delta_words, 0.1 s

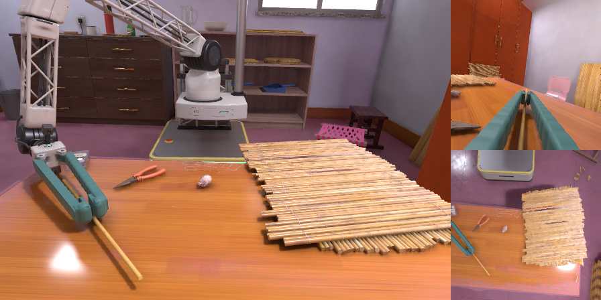R -287 354 511, 69 10 -71, -72 0 -70, 4. Camera 830, 1 38 92, 100 -2 0

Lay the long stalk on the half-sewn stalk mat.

R up 20 tipaway 0 open 1
